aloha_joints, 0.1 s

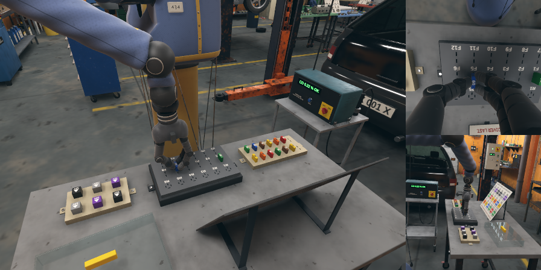R joints 100 45 -123 114 -60 -3 70, 668 -247 84, 1 7 -100, 6 100 7, 2, tips 0 -13 176, 15 12 177, -15 12 178. Torso joints 823. Base. Camera 1257 -403 620, -75 33 -57, 40 92 0
[1.754, 0.780, -2.146, 1.995, -1.048, -0.044, 1.224, 0.01, 0.000, -0.013, 0.176, 0.015, 0.012, 0.177, -0.015, 0.012, 0.178, 0.823, 0.000, 0.000, 0.000]

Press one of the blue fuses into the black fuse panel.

[1.749, 0.779, -2.147, 1.997, -1.046, -0.049, 1.225, 0.00, 0.000, 0.013, 0.162, 0.015, -0.009, 0.168, -0.015, -0.012, 0.166, 0.824, 0.000, 0.000, 0.000]
